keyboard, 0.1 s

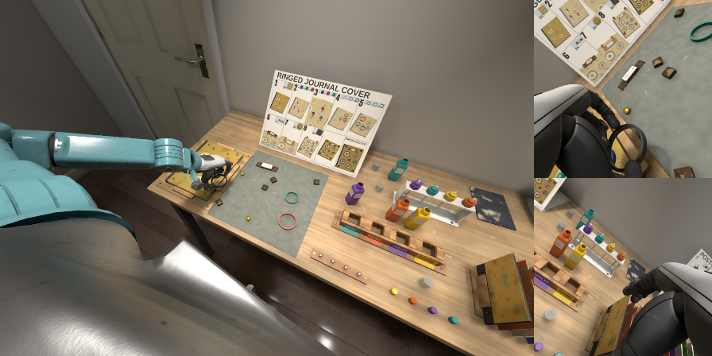R 446 369 40, 0 100 0, 56 0 83, 96, tips 15 -12 123, 21 106 124, 4 106 125. L -161 535 418, 0 100 0, -60 0 -80, 29, tips 17 -17 107, 16 -79 108, 6 -45 64. Base. Head 34 51. Camera 598, 0 78 63, 100 0 0

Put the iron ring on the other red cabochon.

L> a16 w6 x15
